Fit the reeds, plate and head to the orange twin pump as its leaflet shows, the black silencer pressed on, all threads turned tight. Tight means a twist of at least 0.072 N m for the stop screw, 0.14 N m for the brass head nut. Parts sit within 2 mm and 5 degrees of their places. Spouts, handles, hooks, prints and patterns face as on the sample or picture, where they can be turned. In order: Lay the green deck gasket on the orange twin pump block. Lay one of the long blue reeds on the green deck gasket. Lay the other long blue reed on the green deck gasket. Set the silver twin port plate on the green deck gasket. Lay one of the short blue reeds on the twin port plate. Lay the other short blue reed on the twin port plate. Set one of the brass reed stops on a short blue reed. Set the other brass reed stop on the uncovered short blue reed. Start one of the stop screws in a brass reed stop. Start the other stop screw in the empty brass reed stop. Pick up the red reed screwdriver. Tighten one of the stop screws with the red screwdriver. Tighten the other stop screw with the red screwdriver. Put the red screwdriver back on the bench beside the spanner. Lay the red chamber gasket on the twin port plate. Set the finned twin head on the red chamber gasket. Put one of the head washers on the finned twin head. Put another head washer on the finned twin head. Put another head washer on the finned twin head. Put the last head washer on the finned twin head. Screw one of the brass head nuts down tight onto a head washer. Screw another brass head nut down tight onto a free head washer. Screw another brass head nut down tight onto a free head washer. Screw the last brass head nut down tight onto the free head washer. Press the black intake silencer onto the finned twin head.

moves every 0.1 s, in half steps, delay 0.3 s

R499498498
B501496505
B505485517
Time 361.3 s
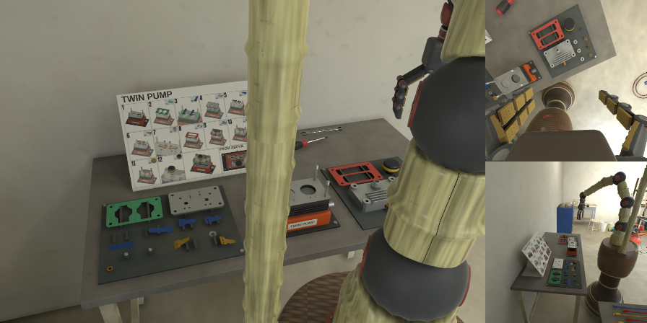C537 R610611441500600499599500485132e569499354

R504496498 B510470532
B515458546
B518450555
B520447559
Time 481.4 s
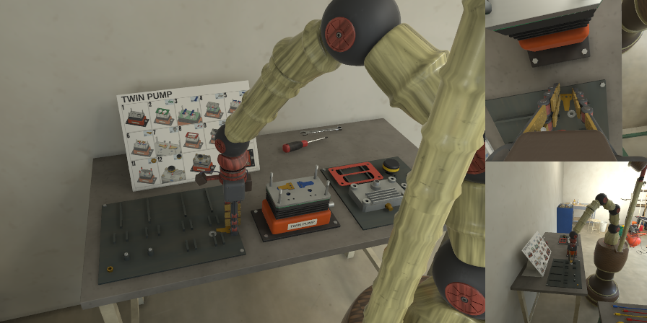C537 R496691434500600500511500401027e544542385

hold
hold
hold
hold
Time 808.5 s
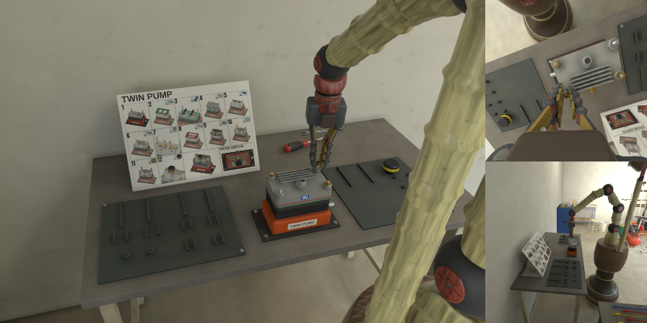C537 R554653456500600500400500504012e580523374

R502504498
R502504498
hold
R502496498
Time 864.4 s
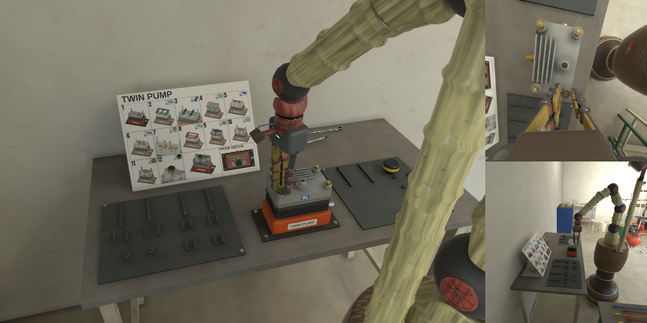C537 R528655433501600499554499416022e574521364

R496498499500382500500
R496496499500382500500
R497496496500384500500
R497496494500384500500
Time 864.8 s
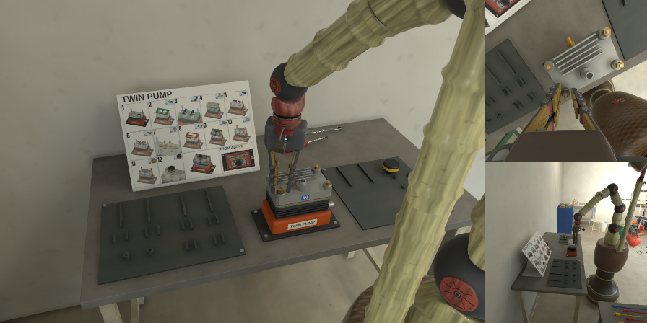C537 R527655434501600500599499487022e573521365

R499498492500384500500
R499498492500384500500
R501498492500384500500
R501496492500384500500
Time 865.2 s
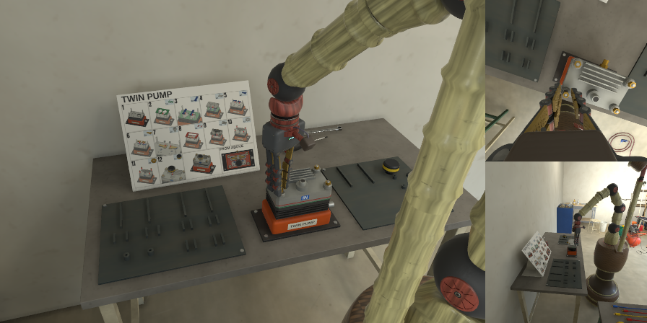C537 R526655433501600500573500568022e573521365

R503496493500384500500
R505496493500384500500
R505496493500384500500
R505496493500384500485
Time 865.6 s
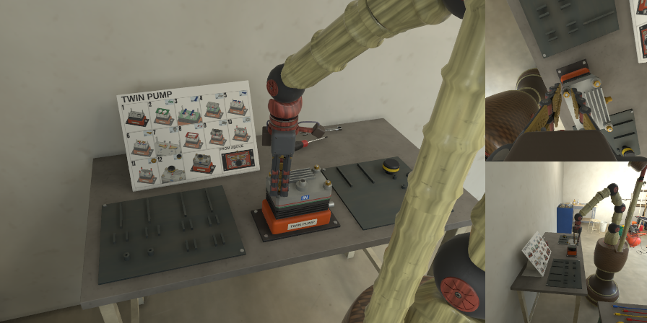C537 R525655432500600500495500600022e573521364

R507496495500384500500
R508496497500394500500
R506496499500434500500
hold
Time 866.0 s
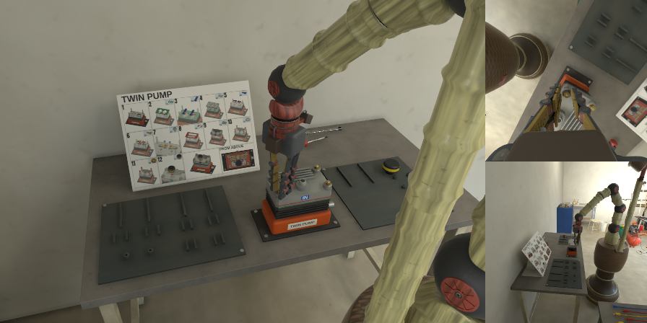C537 R526655431500600500420500561022e573521363

hold
R504498497500500500500
hold
hold
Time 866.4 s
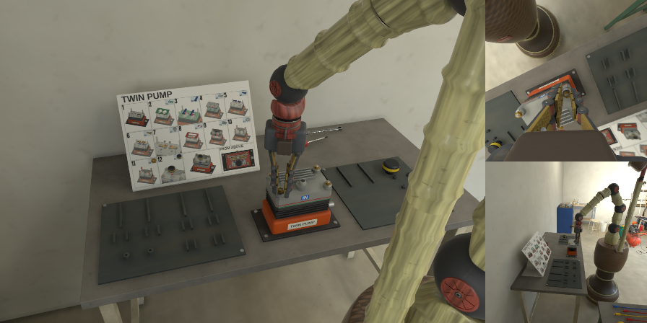C537 R526655431500600500401500514013e574521363

R501498496500550500500
R499498496500598500500
R498498498500616500500
R498498500500618500500
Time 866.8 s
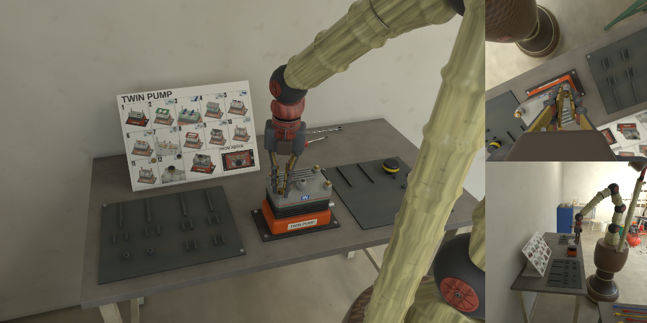C537 R526655431500600500401500514012e574521363

R500498500500618500500
R500498502500618502500
R502498502500618502500
R504498501500618500500
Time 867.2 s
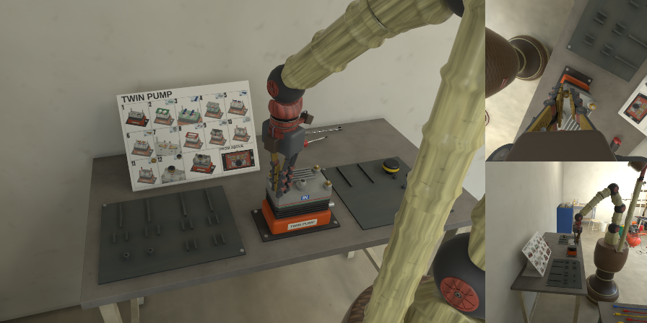C537 R525655431501600500439501580012e573521363

R504498501500618500500
R506498501500618500500
R508498501500618500500
R508498501500618500500
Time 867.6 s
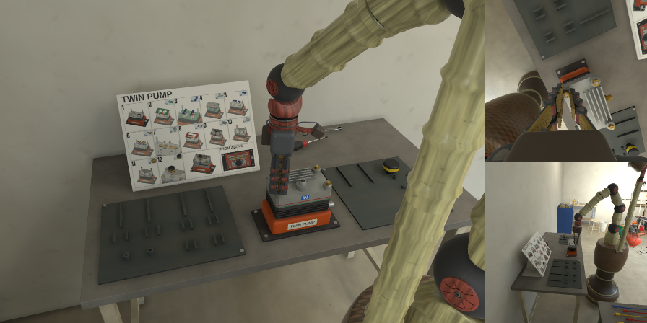C537 R525655432500600500522500598012e573521364

R510498498500618500500
R510498498500618500500
R510498496500618500500
R509498494500618500500
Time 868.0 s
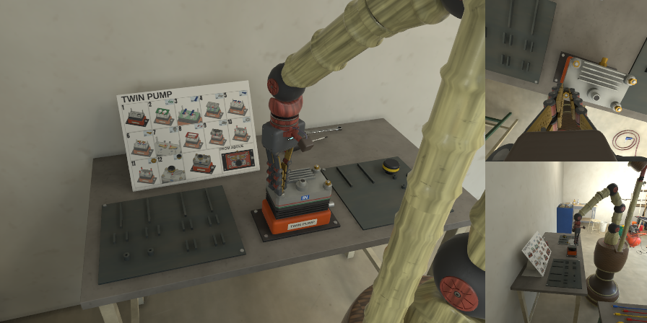C537 R526655433501600500589500546012e573521365

R509498494500618500500
R509498492500618500500
R509498490500616500500
R507498491500616500500
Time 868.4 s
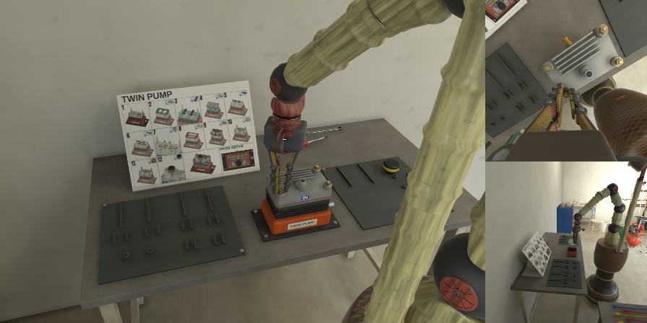C537 R527655434501600500596499471012e573521365

R506498489500618500500
R504498489500618500500
R502498489500616500500
R502498489500608500510
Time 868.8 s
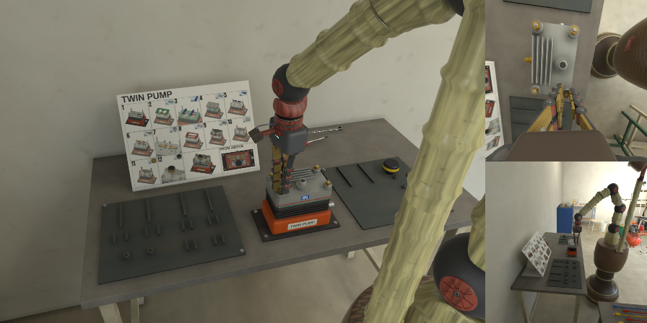C537 R528655433500600500529500404012e574521364

R503498491498566500500
R503498495498514500500
R506498497498454500500
R504496501500408500500
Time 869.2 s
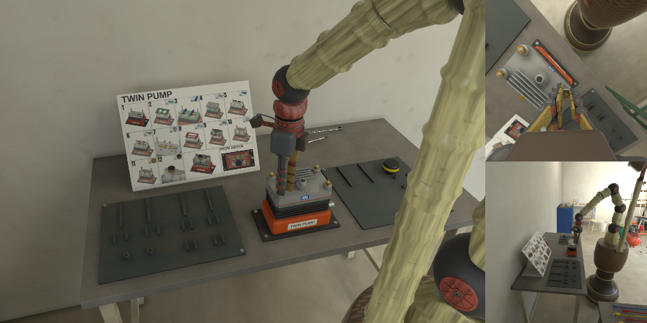C537 R528655431500600501447501415012e574521363

R503496506500386500500
R501498506500382500500
R501498506500384500500
R501496506500384500500
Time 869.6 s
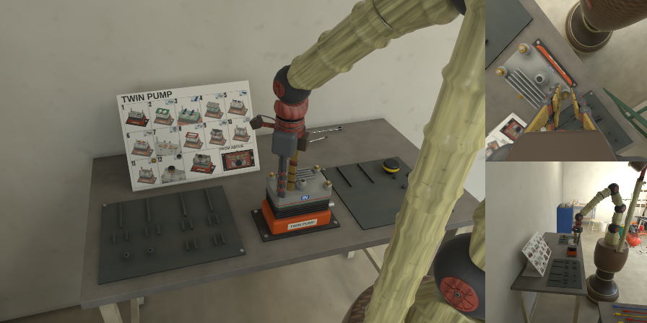C537 R528655431500600500470500405022e574521363

R499494504500384500500
R498496502500384500500
R496498501500384500500
R496498499500382500500
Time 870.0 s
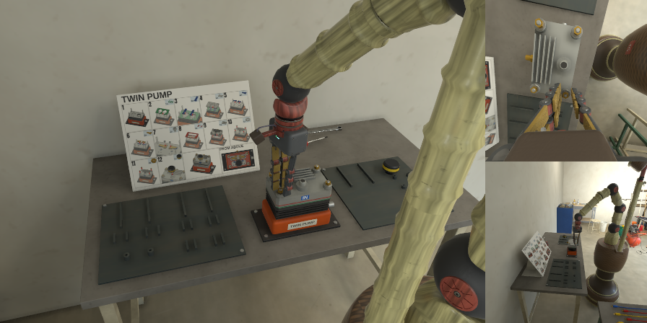C537 R528655433500600500554500416022e574521364

R496496499500382500500
R497496496500384500500
R497498496500384500500
R497498494500384500500
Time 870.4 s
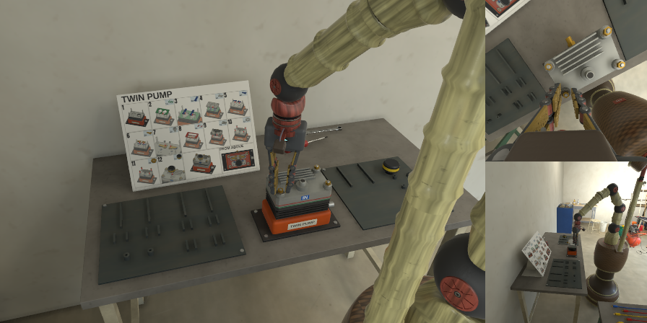C537 R527655433500600500597500477022e573521365

R497496494500384500500
R499496492500384500500
R501496492500384500500
R503498491500384500500
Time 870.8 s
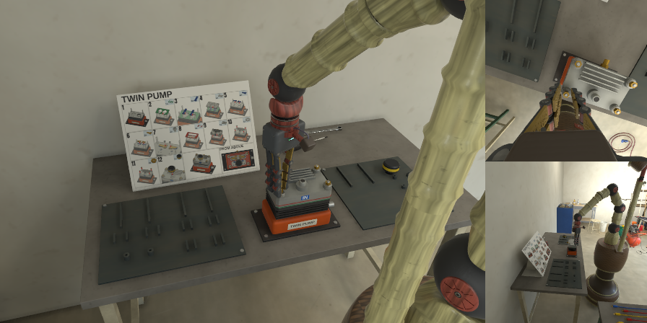C537 R525655433500600500573500568022e573521365

R503498491500384500500
R505496493500382500500
R505496493500382500500
R507496495500384500484
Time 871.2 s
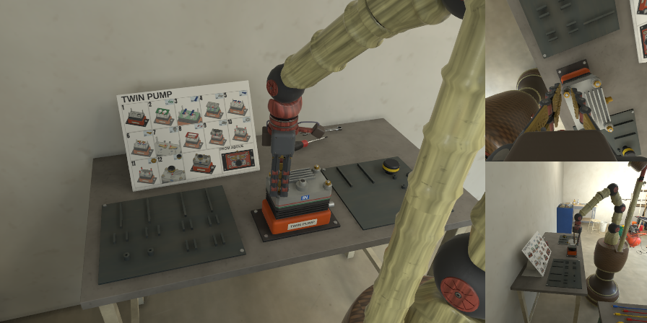C537 R525655432500600500495500600022e573521364

R507496495500386500500
R508496497500396500500
R506496497500434500500
hold
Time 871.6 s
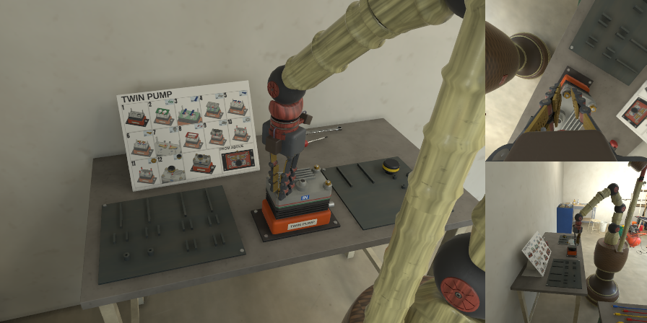C537 R526655431501600500420501560022e573521363

hold
hold
hold
hold
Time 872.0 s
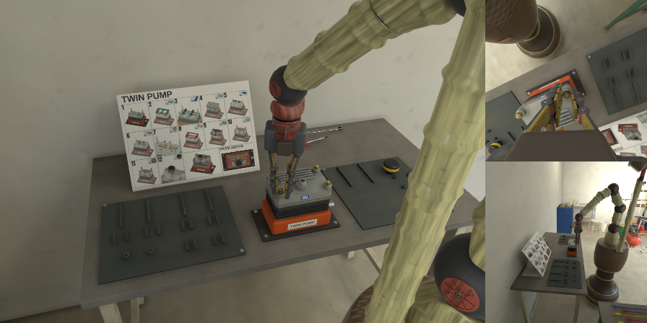C537 R526655430501600500401501514015e574521363

R502496500500548500500
R498498502500596500500
R498498502500616500500
R501498504500618500500
